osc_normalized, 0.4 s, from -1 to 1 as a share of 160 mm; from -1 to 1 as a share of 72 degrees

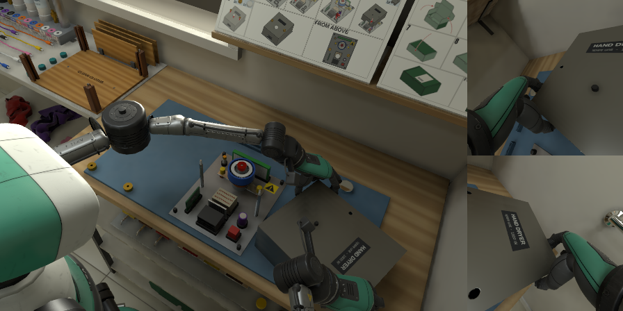R 530 -327 89, 15 -5 -99, 71 -69 14, 69, tips 9 3 124, 21 89 125, 7 86 125, -10 40 66, -21 39 60. L 686 -105 86, 5 -15 -99, -85 52 -12, 67, tips 10 -6 124, 22 -89 125, 7 -86 125, -10 -40 66, -22 -38 59. Base. Camera 174 -356 811, 44 50 -75, 78 -63 4

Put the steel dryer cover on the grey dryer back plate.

[0.003, 0.006, 0.009, 0.000, 0.000, 0.000, 0.47, 0.005, 0.199, -0.030, -0.006, -0.091, -0.006, -0.006, -0.099, -0.015, 0.000, -0.001, -0.013, -0.004, 0.000, -0.009, -0.002, -0.006, 0.013, 0.000, 0.000, 0.000, 0.08, 0.003, -0.104, -0.006, -0.004, 0.047, -0.002, -0.006, 0.060, -0.007, 0.000, 0.000, -0.025, 0.005, -0.006, -0.019, 0.000, 0.000, 0.000]
